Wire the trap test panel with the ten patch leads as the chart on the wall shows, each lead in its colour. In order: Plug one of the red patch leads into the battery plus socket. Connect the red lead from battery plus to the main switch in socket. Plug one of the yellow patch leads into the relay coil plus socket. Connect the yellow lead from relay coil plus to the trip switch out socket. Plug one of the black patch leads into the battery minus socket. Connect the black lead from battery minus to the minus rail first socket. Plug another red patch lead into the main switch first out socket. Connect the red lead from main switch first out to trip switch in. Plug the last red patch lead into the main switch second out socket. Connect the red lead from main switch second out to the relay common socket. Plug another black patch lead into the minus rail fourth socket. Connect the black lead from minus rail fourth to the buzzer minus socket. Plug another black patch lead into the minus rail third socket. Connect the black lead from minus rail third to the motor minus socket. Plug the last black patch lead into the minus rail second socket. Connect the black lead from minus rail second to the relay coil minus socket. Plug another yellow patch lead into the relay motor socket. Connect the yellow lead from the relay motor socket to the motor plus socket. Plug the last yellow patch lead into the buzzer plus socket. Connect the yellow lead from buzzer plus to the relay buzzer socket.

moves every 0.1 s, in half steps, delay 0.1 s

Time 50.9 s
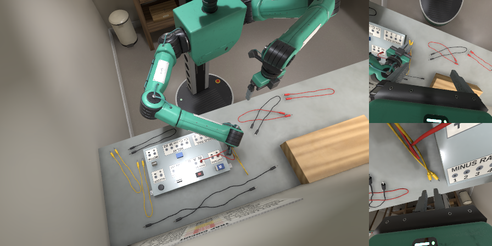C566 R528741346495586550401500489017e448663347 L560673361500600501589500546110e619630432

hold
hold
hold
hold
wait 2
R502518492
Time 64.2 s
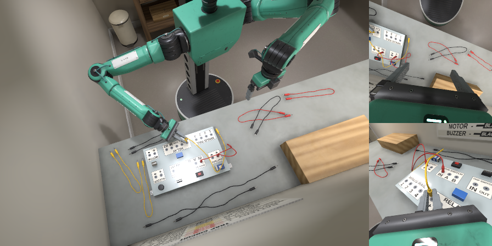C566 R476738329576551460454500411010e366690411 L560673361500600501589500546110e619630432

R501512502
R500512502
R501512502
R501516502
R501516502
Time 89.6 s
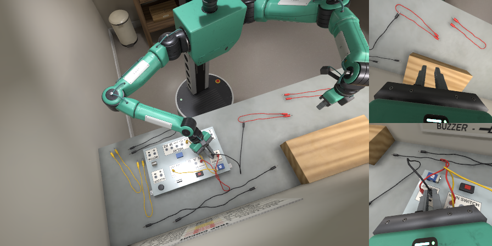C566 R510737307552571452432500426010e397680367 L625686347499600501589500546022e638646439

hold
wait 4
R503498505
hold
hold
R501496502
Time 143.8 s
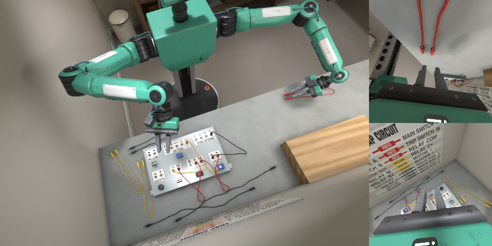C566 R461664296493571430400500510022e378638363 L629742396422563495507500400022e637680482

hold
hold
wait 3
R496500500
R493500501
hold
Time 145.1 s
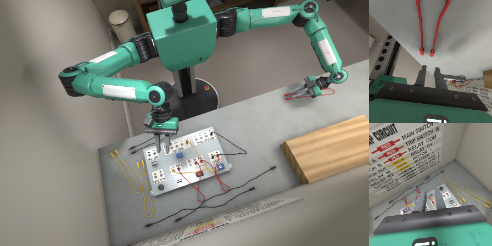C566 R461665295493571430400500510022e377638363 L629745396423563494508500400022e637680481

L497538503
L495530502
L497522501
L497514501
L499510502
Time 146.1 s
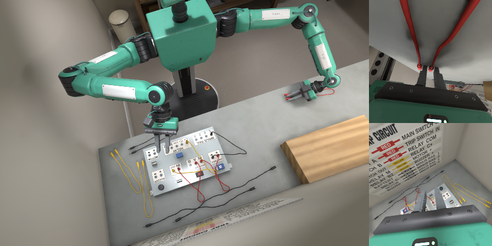C566 R461664295493571430400500510022e377638363 L629755396424564493510500400018e637682480

hold
hold
hold
L491474496
L483444493
L472412488498500499500e499476513
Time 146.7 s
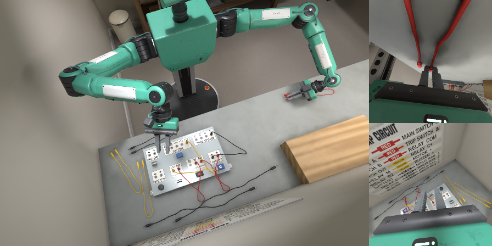C566 R461665295493571430400500510022e377638363 L628752395424565492510500401010e637682480

L464396482496502498500e499474513
L456392475488504493500
L450400470479508487500
L437416460473510482500
L423432450467512480500
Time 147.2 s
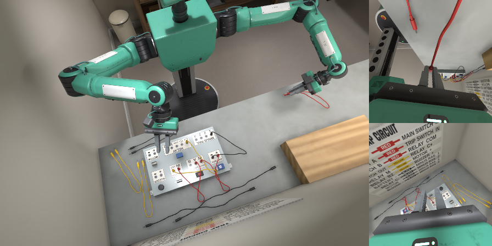C566 R461664295493571430400500510022e377638363 L618726389429569488506489401010e637677486

L410454440464514476500
L402472434466514473500
L393488430467514471500e499474452
L389496429469514471500e496468438
L387498428469516471500e493464425
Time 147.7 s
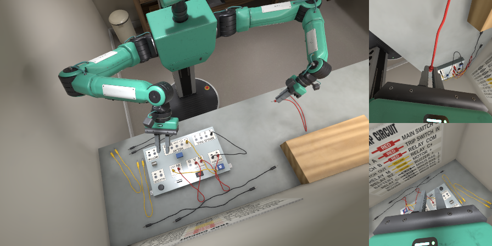C566 R461664295493571430400500510022e377638363 L593718372444579474487461409010e637673481

L389500429471516470500e487460414
L389500429472516469500e479452402
L390500427473518467500e468446391
L390498427475518466500
L389498429477516466500
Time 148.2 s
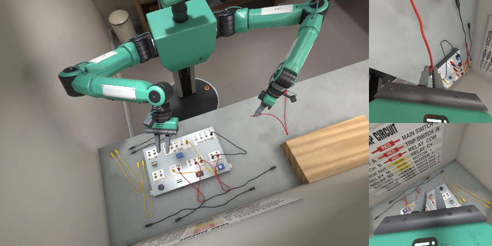C566 R461664295493571430400500510022e377638363 L564718353462584461460447425011e632661458

L389498429478518465500
L390498427479518463500e413442372
L392498428482518462500e395444373
L392498428482518462500e385450382
L392498428484518461500e374460388
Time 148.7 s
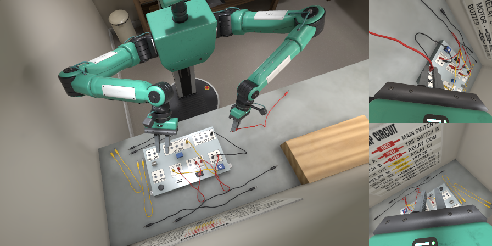C566 R461665295493571430400500510022e377638363 L534718334483585451432454444011e612645426

L392498428487516460500e364468396
L393498429487516460500e357480407
L396498432489516460500e356490419
L403498437490516461500e359498433
L413502443492514462500e365508445
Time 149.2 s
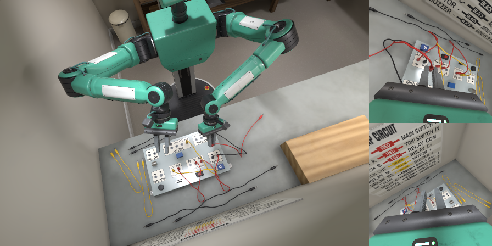C566 R460665295493571430400500510022e377638363 L506718315504582443411477460011e577637400

L429510452494512467500e384518457
L441516460497510472500e402524465
L454522465498506480500
L458530471497504488500
L464540478498502495500
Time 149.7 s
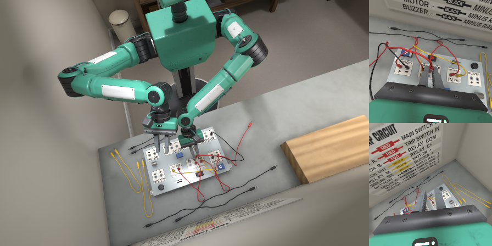C566 R460665295493571430400500510022e377638363 L488723303519577439405499470011e548641390

L470546483e474564474
L478546486e486566477
L484544491e486552483
L489532495e488538488
L494522499e496534490
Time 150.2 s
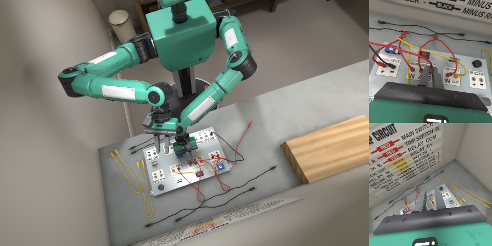C566 R461665295493571430400500510022e377638363 L481735299519577439405500470011e540654384

L497512501
hold
hold
hold
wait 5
L506496502
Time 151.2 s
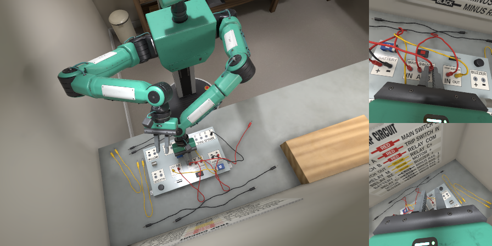C566 R460665295493571430400500510022e377638363 L480737299519577439405500470011e540658383

hold
hold
hold
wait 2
L498508504496500498500e497516497
L498516506494500498500e499528493
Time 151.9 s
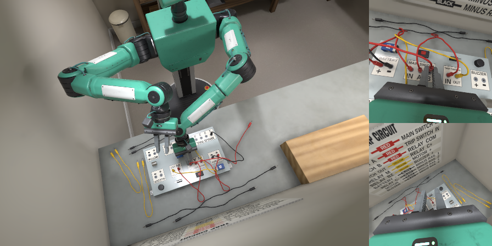C566 R460665295493571430400500510022e377638363 L481737298519577439405500470011e540658383

L498518506e503532493
L501512503e503530493
L501512503
L502512501
L501514503
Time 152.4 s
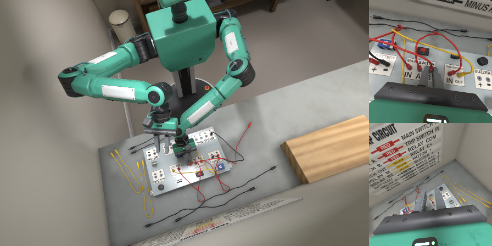C566 R460665295493571430400500510022e377638363 L480742299520575437405500470011e541663382

L501518503
L502522501
L502520501
L502524501
L502530501
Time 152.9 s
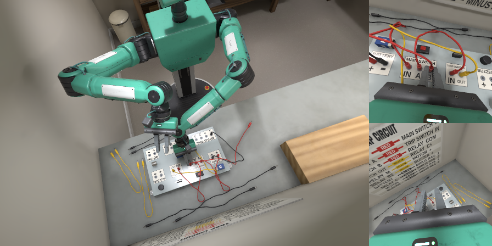C566 R460664296493571430400500510022e377638363 L480744299520574436405500470011e541665381

hold
hold
L501522503
hold
L501520503
L501510503
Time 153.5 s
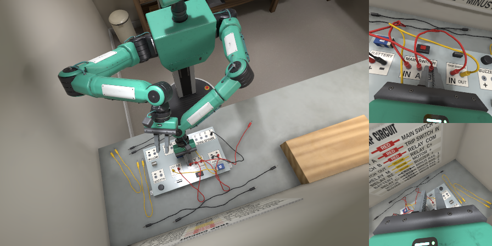C566 R460664296493571430400500510022e377638363 L480745299520573435405500470011e541666381

L501498503
L501496503
hold
hold
hold
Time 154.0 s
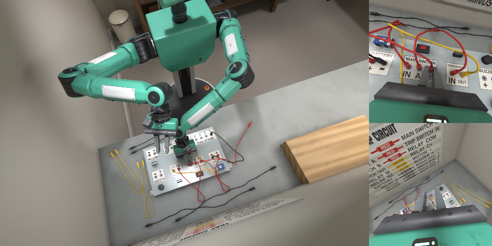C566 R460665295493571430400500510022e377638363 L480745299520575437405500470011e541666381

hold
L501496503500500500510
L501496503500500500507
hold
hold
L500496504
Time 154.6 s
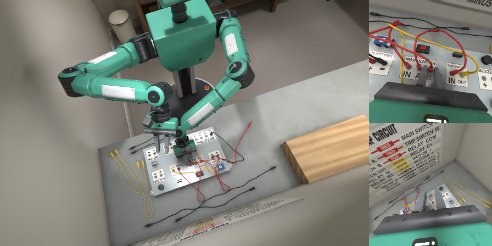C566 R460664295493571430400500510022e377638363 L480745299520575437405500470018e541666381

L498490510
L497480518
L495468526
L494458530
L494454530
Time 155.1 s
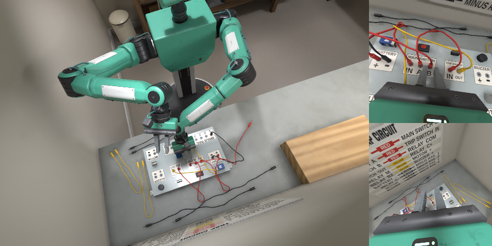C566 R460665295493571430400500510022e377638363 L479741302520575437405500470018e542663382

L496448531
L500434530503500499500e507452514
L510420533506502496504e514446517
L542428540523508486500
L578452546542514479500
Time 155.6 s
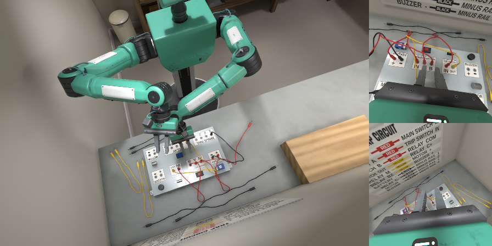C566 R460665295493571430400500510022e377638363 L479726310521576438404502471022e545650386

L602474552554516475500
L612490559558518477500
L613498561558520481500
L619500564557522483500
L618502565558522486500
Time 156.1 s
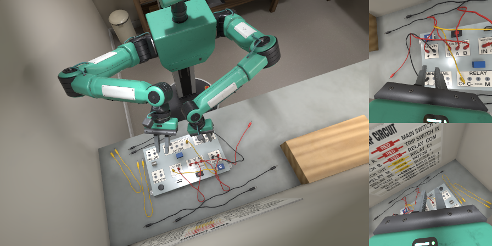C566 R460665295493571430400500510022e377638363 L507719325530592476405531498022e562645391

L618502565559522490500
L618502565561522494500
L616502565562522498500
L614502564561520500500e546512520
L612504563559520504500e535500519
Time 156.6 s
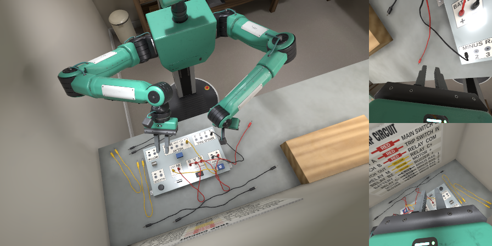C566 R460665295493571430400500510022e377638363 L537719341535592519410528534022e580649396

L605512560560518508500e524500515
L595526553554516510500e519512506
L580546543540512508500e522530500
L562564533524506506500e526542500
L544574523513502501500
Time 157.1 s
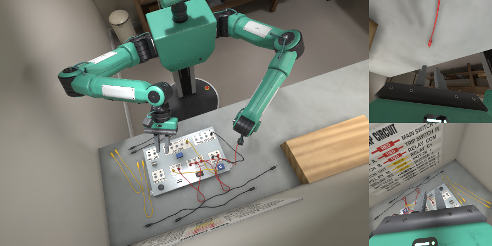C566 R461665295493571430400500510022e377638363 L561726354534578552416501554022e589650401

L529570514
L514556508
L508540506
L503522503
hold
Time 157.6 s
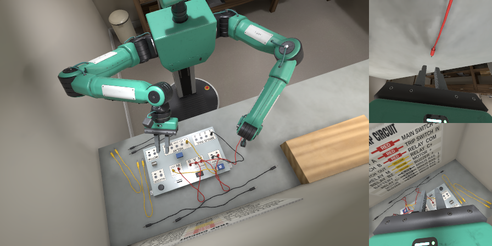C566 R461665295493571430400500510022e377638363 L567742357535576555416499554022e592659400

hold
hold
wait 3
L501520503497500501500
L500540504
L500548504
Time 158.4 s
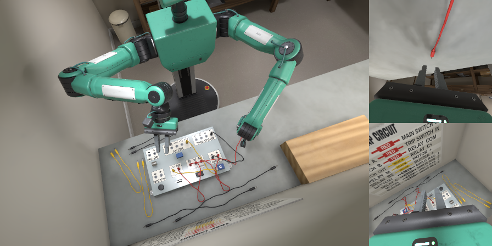C566 R461665295493571430400500510022e377638363 L567743356535577554416500554022e593661400

L498542504
L499532502
L501524503
L501516503
L498512504
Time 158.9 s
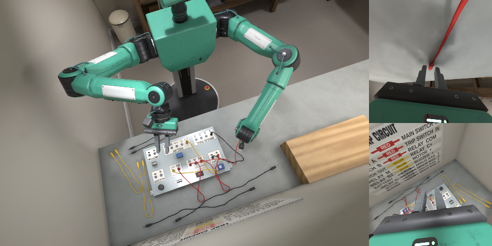C566 R461665295493571430400500510022e377638363 L567754357534577554416500554022e592667398

hold
hold
L501500503500502500479
hold
hold
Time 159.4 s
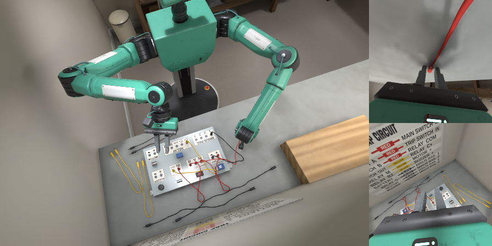C566 R461665295493571430400500510022e377638363 L567755357535577554416500554016e592668398

hold
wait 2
L496474500
L489444500e494466504
L481410498498500499500e491446507
L476392494496498500500
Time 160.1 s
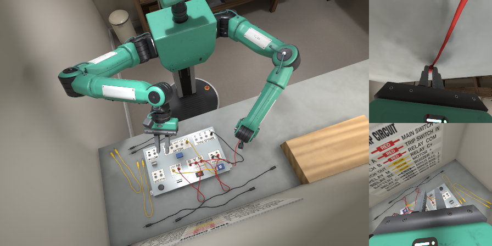C566 R461665295493571430400500510022e377638363 L566750357535577553416500555011e592664398

L468388482486498503500
L464396467474498504500
L455410448469496506500
L448422428464496508500
L443446410464496509500
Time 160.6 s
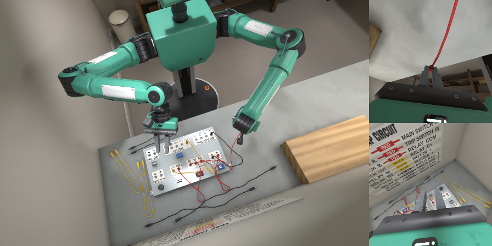C566 R461664295493571430400500510022e377638363 L557723349532586541415507553011e590649402

L438462400463496510500e446490473
L430476399463496510500
L423482400463496510500
L414488405463496510500
L409490413464496513500
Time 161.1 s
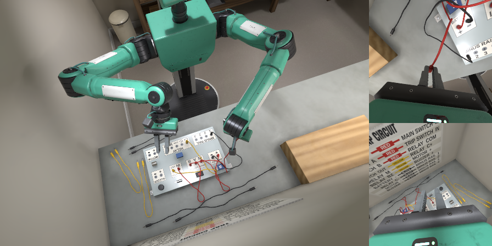C566 R461665295493571430400500510022e377638363 L541714326523596515413514546011e576646396

L401492421464494513500
L396496428464494513500
L392498432464496513500e434512476
L391498439465496516500e435512479
L386498445465496516500e434514481
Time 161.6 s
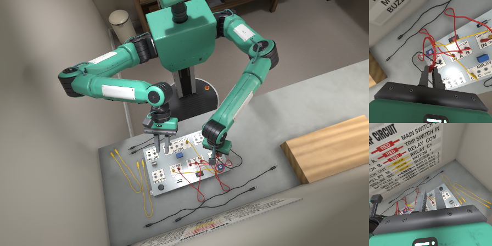C566 R460665295493571430400500510022e377638363 L513712302512598482408518536011e560649389

L384502455465496516500e439514485
L382504487464496517500
L385508525464496519500
L406510569463496521500
L431516601465498522500
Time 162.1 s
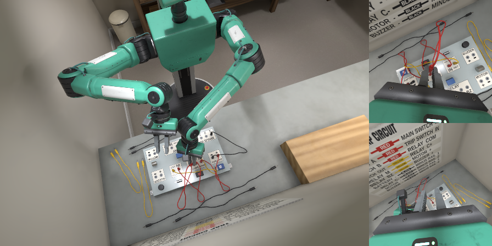C566 R460665295493571430400500510022e377638363 L482713295499588453404513526011e547647387

L448524613465498522500
L454532609469498522500
L462540584474498520500
L471546557480500516500
L479550534489500511500
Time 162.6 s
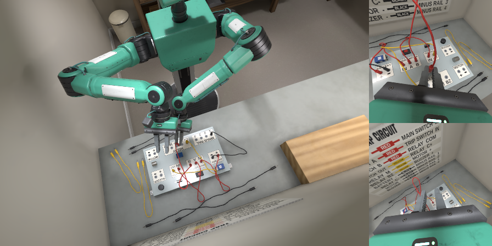C566 R460664295493571430400500510022e377638363 L468719319487570430403504522011e550636392

L482552523e483544478
L486550512497500501500e477538482
L490546504498500499500e481536483
L495536502e488530486
L497524501
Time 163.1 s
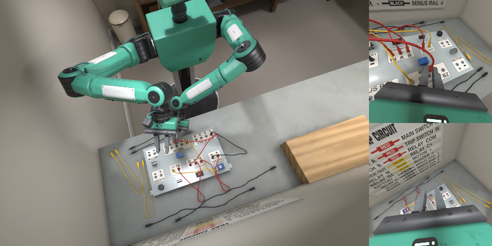C566 R460665295493571430400500510022e377638363 L462734325483564425402500522011e547646387

L499512502
R507500505
R525512508 L501498503
R549526512
R577542518
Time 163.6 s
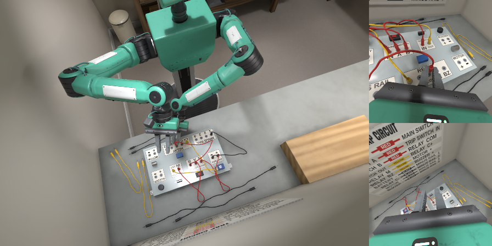C566 R461665295493571430400500510022e379638362 L462737325483564425402500521011e546649386

R595556521
R603560524e589504469
R603560524e594506473
R605560525e598512474
R603562524e599520477
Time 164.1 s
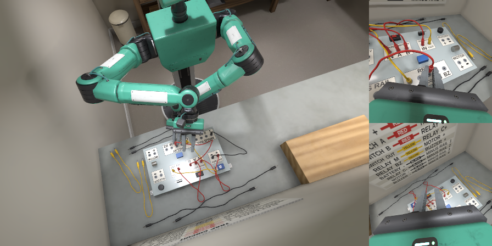C566 R486680300493571430400500510022e399639355 L462737325483564425402500521011e546649386

R603560524
R603560524
R601560523
R594562518
R561566500
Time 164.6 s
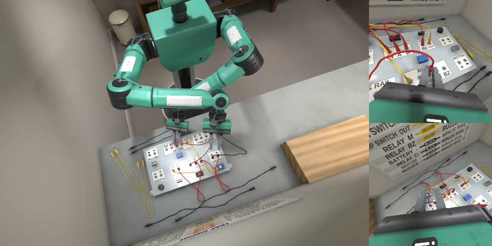C566 R513697306493571430400500510022e426645350 L462737325483564425402500521011e546649386

R514562478
R455540457e464522487
R412514447e420508488
R390498447e399502492
R387494448e399504496
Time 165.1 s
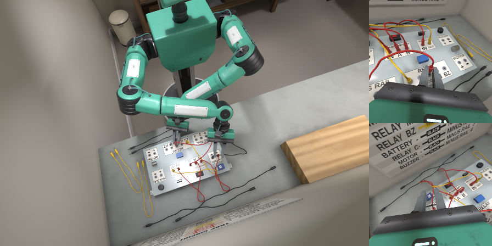C566 R513710299493571430400500510022e426652348 L462737325483564425402500521011e546649386

R392484452e403500504
R396468458e404494511
R405438473e413482520
R414412487e422472525
R433390504e439462531
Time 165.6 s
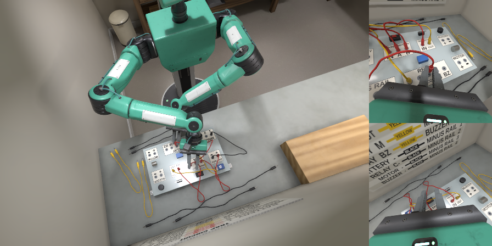C566 R484703287494571430400500509022e399650350 L462737325483564425402500521011e546649386

R450376516e456456531
R462370523e467456532
R466368525e473456532
R465372526e480456531
R465372526e483458530
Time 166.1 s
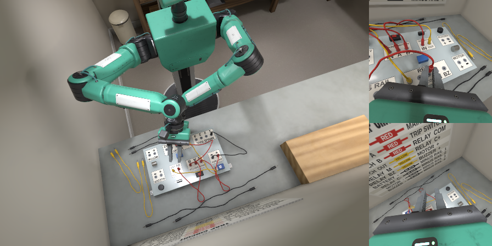C566 R470672290494571430400500509022e386638359 L462737325483564425402500521011e546649386

R468382523e488464528
R472394521e494468524
R480420517e499476517
R487444514e502484512
R494472508e502492505
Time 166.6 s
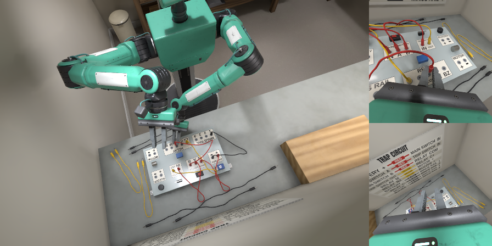C566 R461643295493571430400500510022e382628367 L462737325483564425402500521011e546649386

R500488504
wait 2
R501498503
hold
R503498503
R505496504
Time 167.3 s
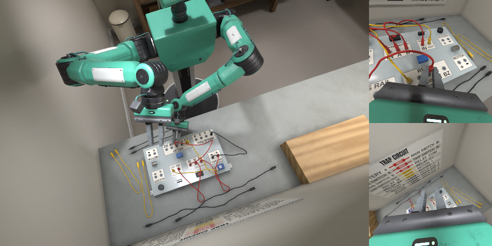C566 R460640295493571430400500510022e382627368 L462737325483564425402500521011e546649386

R505496504
hold
R503498503
hold
L501502503
L501514503502500501500
L501522503
